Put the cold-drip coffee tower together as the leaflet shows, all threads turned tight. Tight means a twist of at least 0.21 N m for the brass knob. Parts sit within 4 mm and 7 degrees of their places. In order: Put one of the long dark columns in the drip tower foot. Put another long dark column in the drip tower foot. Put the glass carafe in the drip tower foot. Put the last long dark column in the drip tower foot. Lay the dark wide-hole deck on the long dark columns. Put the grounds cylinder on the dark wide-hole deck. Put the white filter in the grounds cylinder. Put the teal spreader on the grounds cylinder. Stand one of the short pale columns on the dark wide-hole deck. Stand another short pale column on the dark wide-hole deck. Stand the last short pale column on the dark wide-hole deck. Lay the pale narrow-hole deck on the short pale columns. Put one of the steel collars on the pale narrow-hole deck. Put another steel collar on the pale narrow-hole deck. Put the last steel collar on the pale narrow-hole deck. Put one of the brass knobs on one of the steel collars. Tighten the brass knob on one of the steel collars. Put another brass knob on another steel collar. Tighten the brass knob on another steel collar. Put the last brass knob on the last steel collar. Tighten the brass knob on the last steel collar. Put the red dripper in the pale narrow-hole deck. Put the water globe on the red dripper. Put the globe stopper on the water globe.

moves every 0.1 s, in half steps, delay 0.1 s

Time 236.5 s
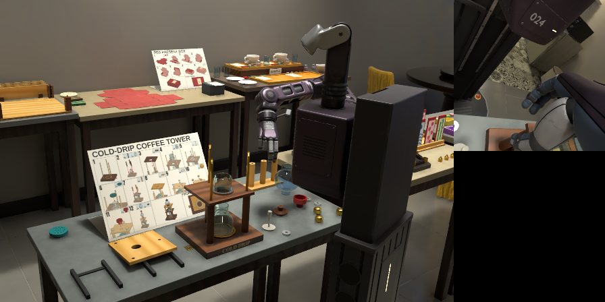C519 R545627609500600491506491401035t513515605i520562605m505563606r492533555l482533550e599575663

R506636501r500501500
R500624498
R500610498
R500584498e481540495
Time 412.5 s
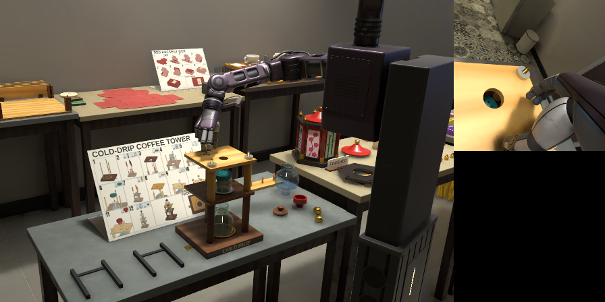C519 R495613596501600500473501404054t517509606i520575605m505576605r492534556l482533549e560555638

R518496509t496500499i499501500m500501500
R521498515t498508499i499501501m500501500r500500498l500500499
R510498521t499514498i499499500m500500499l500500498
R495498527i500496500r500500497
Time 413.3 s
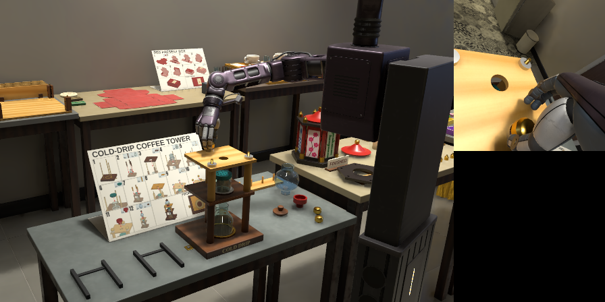C519 R494612605501600500473500404045t514511605i520569605m505569605r492534555l482533549e562555639

R498504502t499499500
R502502502t500501500
R502502500
hold
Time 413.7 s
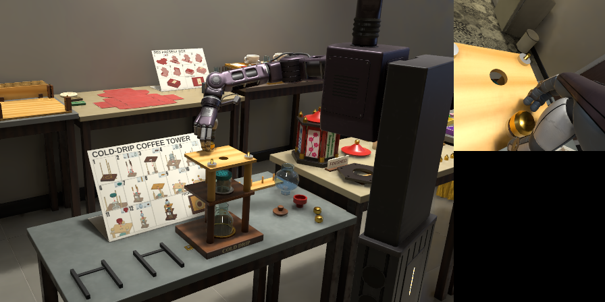C519 R494613606501600500473500404045t512510605i520568605m505568606r492534555l482533550e561556638

hold
hold
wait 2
R504498497
hold
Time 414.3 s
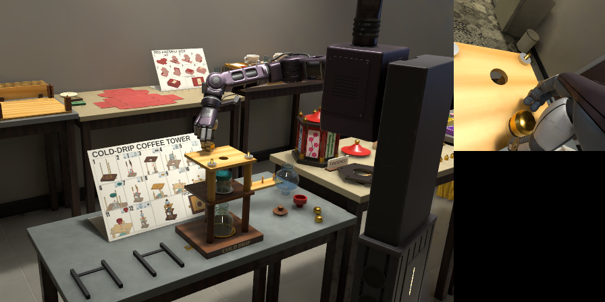C519 R494614606501600500473500404045t512510605i520568605m505568606r492534555l482533550e561556638

hold
hold
R502500500t500505500i500495500m500495500
R503500504500498502500
Ri500495500m500494500
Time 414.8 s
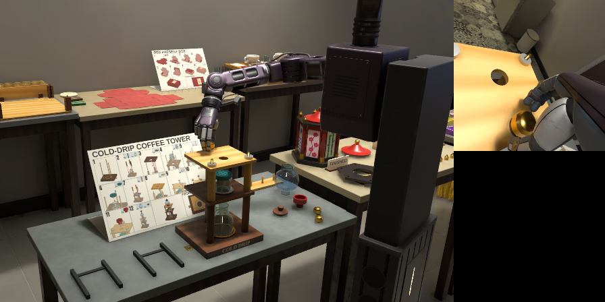C519 R494614606501600500473500404040t512512605i520566605m505565606r492534555l482533550e561556639

R500500500t500505500i500495500m500494500
R500500498i500495500m500494500
Rt500505500i500495500m500494500
Rt500505500i500495500m500494500
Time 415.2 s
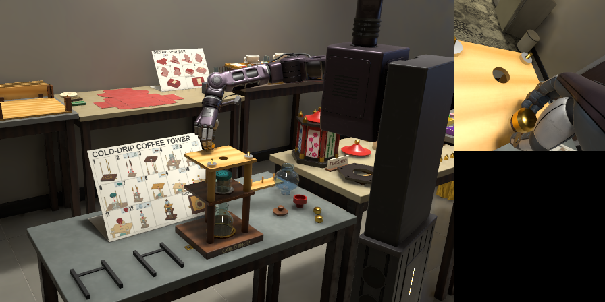C519 R494614607500600500474500403028t512518605i520559605m505558606r492534555l482533550e561557639

Rt500505500i500495500m500499500
Rt500501500i500495500m500500499
Rt501511497i499495498m500493497l500500499
Rt502521493i499491497m499487495r500500498l500500498
Rt502522493i499490497
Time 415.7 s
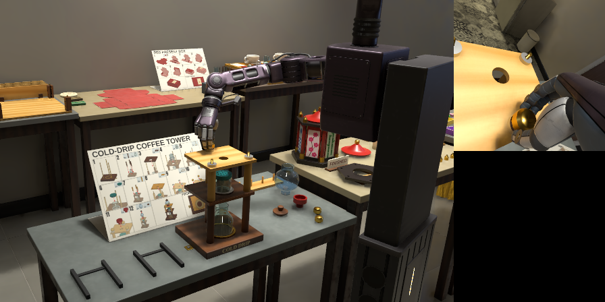C519 R494614607500600500474500403023t513521605i520556605m505556605r492534555l482533550e561557639

Ri499489497r500500497l501500498
Rl501500498
Rr500500498
R502498498500508500500r500500498l500500498e503490506
R502498498500522500500
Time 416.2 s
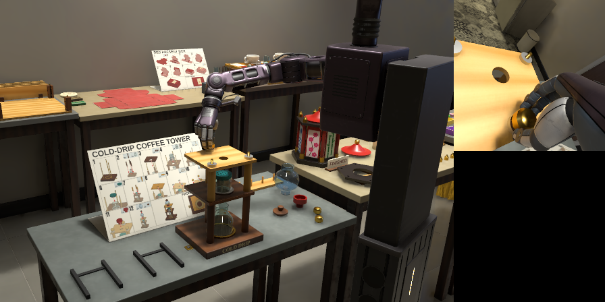C519 R494614607500600500474500403021t512522604i520556605m504555605r492534551l483533547e562556639

R502498498500534500500r500500498l500500498
R502498498500538500500
R502498498502540500500t505521493r500501498l500501498
R502498498502540500500t507523492i497489496m500488495
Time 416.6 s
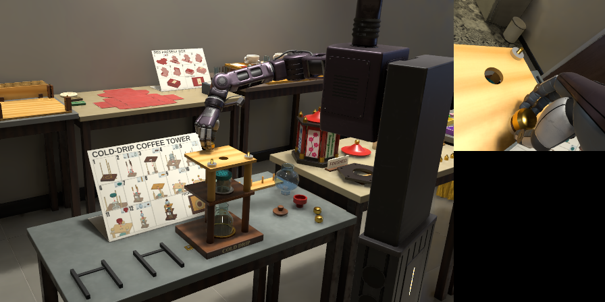C519 R494614607500600500453500412020t509522604i521555605m505555605r492534549l482533545e566553643

R500498498500540500500t508526490i497487495m500486494
R500498498500540500500t509529488i497486495m500484493r499501499l500501499e508466509
R500498498500540500500
R500498498500540502500t510528488
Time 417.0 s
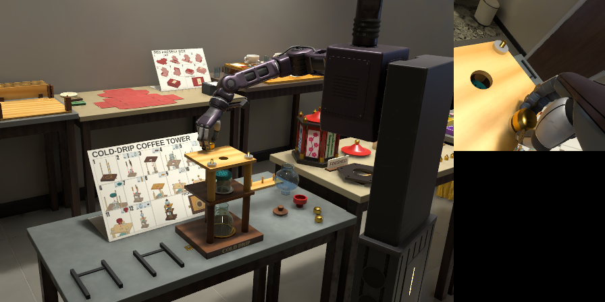C519 R494614607501600500433501426020t508523604i520555605m505555605r492535548l482535543e568549645

R502498498500540502500r500501499
R502498498500540500500
R502498498500536498500t512528489
R502498498500526498500e495472493
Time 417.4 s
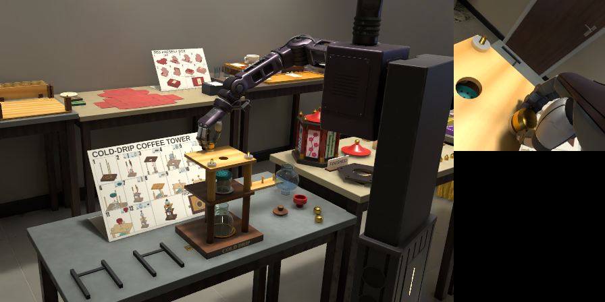C519 R494614607500600500414500449020t507523604i520555605m506555605r492536547l482535543e567538644

R502498498500518500500t514529488
R502498498502516500500
R502498498502516500500
R502498498500514500500t515529488i497486495
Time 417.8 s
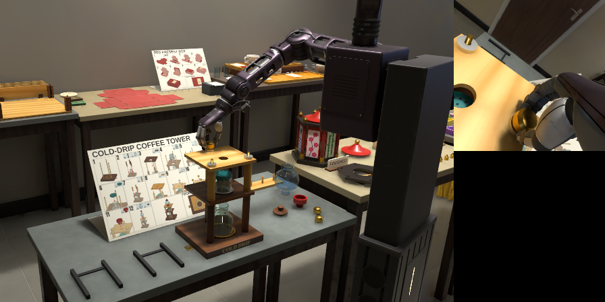C519 R494614607500600501408500460020t507523604i520554605m506555605r492536547l482535543e566536644

R502498498500514500500
R502498498500514498500t516529488
R502498498500498500500
Rt517530487
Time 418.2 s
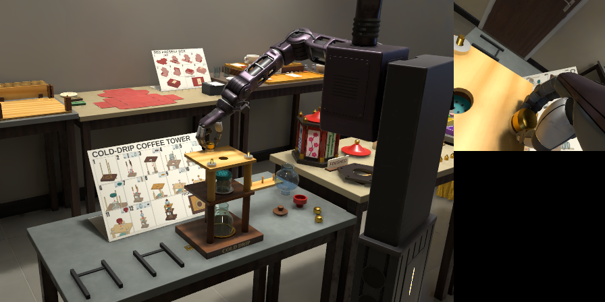C519 R494614607500600500405500468020t507523604i520555605m506555605r492536547l482535543e566537644

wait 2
Rt517530487
Rt512523492i498489496m498487495
Rt505508499i499496499m499496499
R501498496500504500500t500499500i500501500m500501500
Rt500497500i500503500m501503500
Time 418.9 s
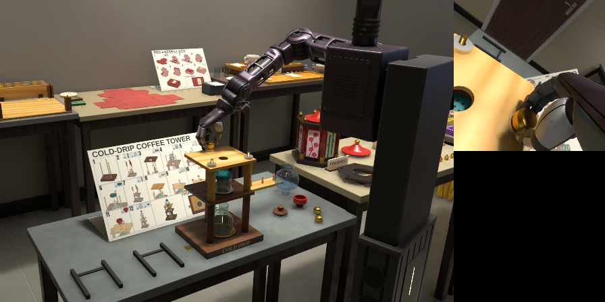C519 R494614607499600500407500464021t508522604i520556605m505556606r492536547l482535543e566536644

R502500498t501495500i500505500m501505500
Rt504484500i500517500m501516499r500500503l500499503
Rt504486500i500514500m500514499r500499503
Rt503492500i500508500m499508499r500498506l500498505
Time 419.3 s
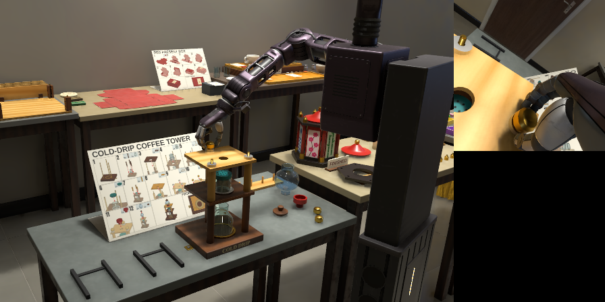C519 R494614607499600500406499465036t509515604i520563605m506563606r492536547l482535543e566537644

Rt502499500r500499503l500500503
Rr500500503l500500502
R499498496r500500502l500500501
Rl500500501
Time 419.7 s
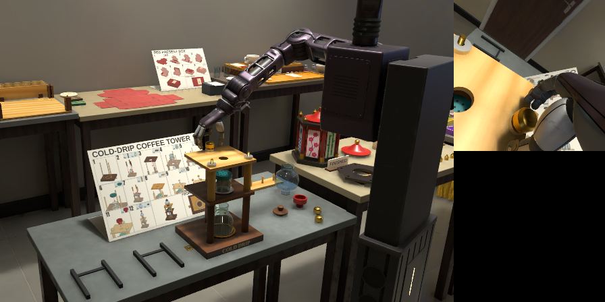C519 R494614607499600500406500465051t512507604i520571605m505571605r492534553l481534548e566537644

Rr500500502
Rl501500501
Rr500500501l501499501
hold
R501486496t500499500i500501500m500501500
R499460496
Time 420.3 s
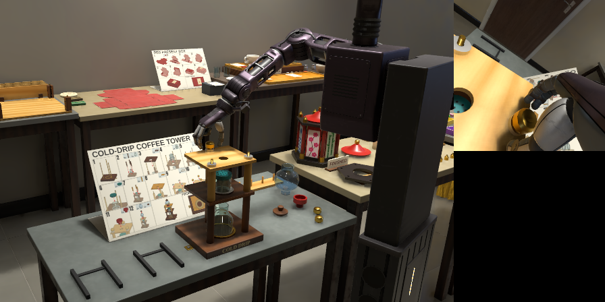C519 R494614607499600500406500465051t512507604i520571605m505571605r492534555l482533550e566536644

R506438499500498500500
R517430503500494500500
R541446511500482500500
R569472522502466500500
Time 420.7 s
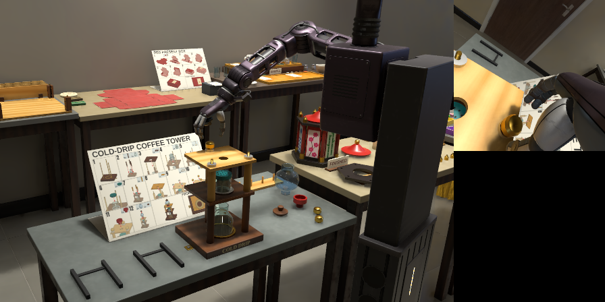C519 R496602607499600500407499462053t512507604i520572605m505572605r492534555l482533550e572528646

R597504531500454500500
R610530537500448498500
R617548538500446498500
R614558536500446498500e591566532
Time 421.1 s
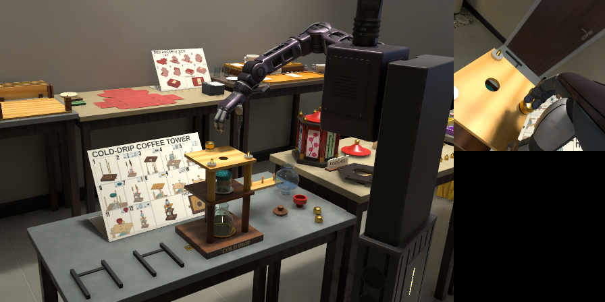C519 R515603614499600500424500436053t512507604i520572605m505572605r492534555l482533550e591537657

R612564535500446498500e585560523
R610568533500448498500e575558513
R608572533500448500500e572552507
R606576536502450500500
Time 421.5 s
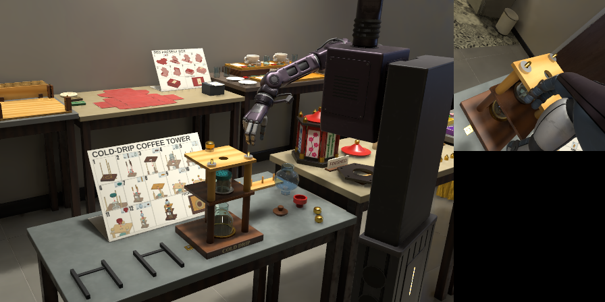C519 R538616622499600500452500412053t512507604i520572605m505572605r492534555l482533550e607548660

R604576534502450498500
R601576533502450498500
R599580533500452498500
R597582533500452500500e527530493
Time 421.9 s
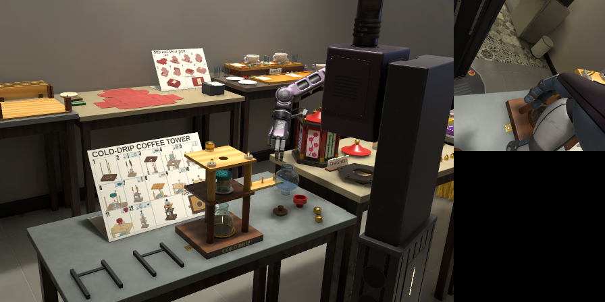C519 R556630628500600500481500402053t512507604i520572605m505572605r492534555l482533550e615555660

R595584532502454500500e517528493
R595586532502454500500e515526493
R590588528502456500500
R585592529502458500500
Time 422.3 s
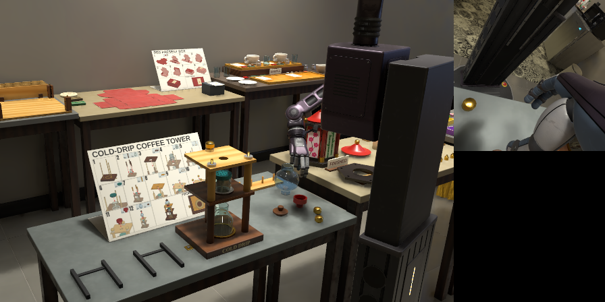C519 R579649636500600500517500401053t512507604i520572605m505572605r492534555l482533550e621563658

R573590523502464500500
R560588520502472500500
R539574511502482500500
R517558505502490500500
